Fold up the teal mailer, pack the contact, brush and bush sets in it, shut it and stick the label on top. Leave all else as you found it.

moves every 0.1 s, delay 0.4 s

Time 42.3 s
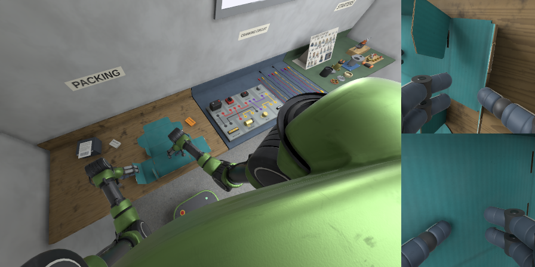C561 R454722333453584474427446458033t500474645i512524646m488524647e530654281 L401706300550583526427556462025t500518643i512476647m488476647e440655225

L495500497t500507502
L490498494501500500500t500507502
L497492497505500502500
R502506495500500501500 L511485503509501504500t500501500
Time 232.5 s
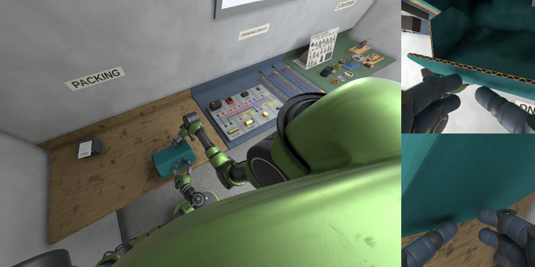C561 R461700345438568460463430439020t500481645i512517646m488517646e535654283 L475687310491515598401507490013t500516646i512486646m488486647e432654206

L503520495
Rt500497501 L500517500
L498513505
L496510507
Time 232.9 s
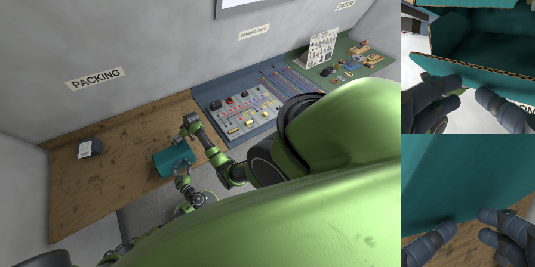C561 R461700345438568460463430439020t500480646i512517646m488517646e535654283 L476690310491515598401507490013t500516646i512485646m488486647e432654207

Rt500499500 L495508508
L495508509
Rt500501500
Lt500503501
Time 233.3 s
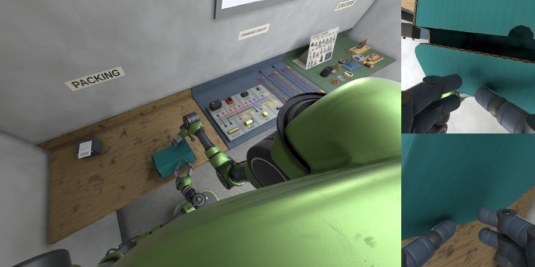C561 R461700345438568460462430439022t500479646i512517646m488517646e534654283 L476695310491515598401507490013t500515645i512485646m488486647e434654208

Lt500504501
hold
Lt500505502
Rt500501500
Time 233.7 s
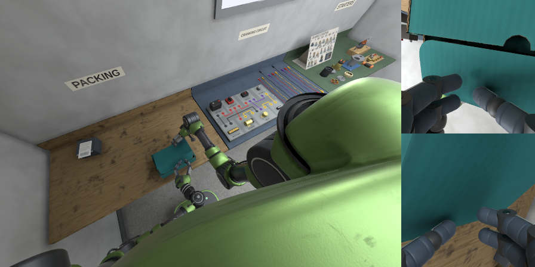C561 R461700345438568460462430439021t500479646i512517646m488517646e534654283 L474698312491515598401507490011t500513645i512485646m488486647e435655209

R501501500 L501501501t500505502
R503502501 L503503501t500505502
R504503501 L504507501t500505502
R503503500t500499500 L504510500t500505502
R503503499t500498500 L503513499
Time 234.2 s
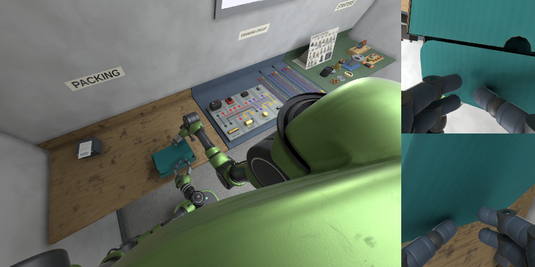C561 R461700345438568460462430439020t500480646i512517646m488517646e534654283 L474698312491515598401507490012t500514645i512485646m488486647e435655209

R502503498t500497500 L503515498
L502513498
R501502498t500495501
hold
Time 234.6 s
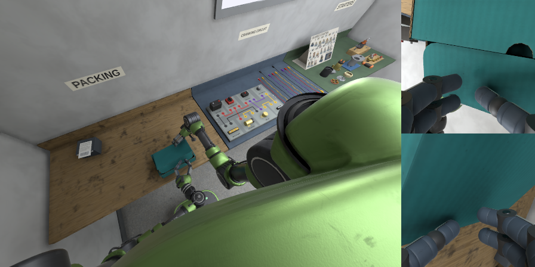C561 R462701345438568460462430439017t500483645i512517646m488517646e535654283 L475700312491515598401507490014t500516646i512485646m488486647e436655210

Rt500495502 L500501500
Rt500494502
Lt500503501
R501500498
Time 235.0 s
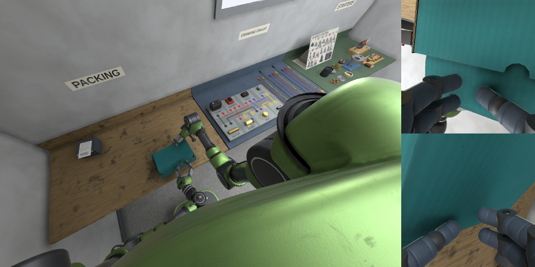C561 R462701345438568460463430439017t500483644i512517646m488517646e535654283 L476704311491515598401507490014t500516646i512485646m488486647e438655211

R503494496t500493502
R506488490
R513483478t500494502 Lt500503500
R519482467
R521488464t500502499
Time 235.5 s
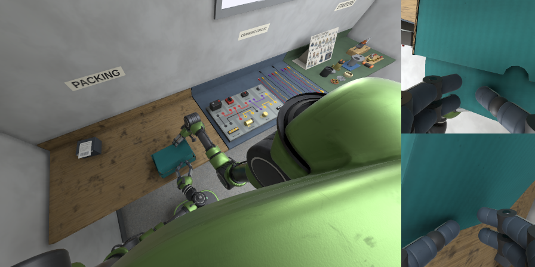C561 R462701345438568460463430439018t500483645i512517646m488517646e535654283 L476704311491515598401507490014t500516646i512485646m488486647e438655211

R518497468t500504499 L501499498
R512505478 L504497492t500501500
R507510486t500502499 L507495487t500498500
R504513492 L506491483
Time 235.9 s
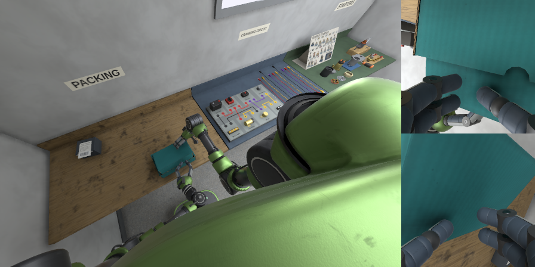C561 R467696338438568460462430439024t500476647i512517646m488517646e538655277 L476704311491515598401507490015t500517646i512485646m488486647e438655210

R503515495t500499500 L502487482
R502515495t500498501 L497485482t500498500
R502515495 L495484483t500499500
R501514496t500496502 L495484483
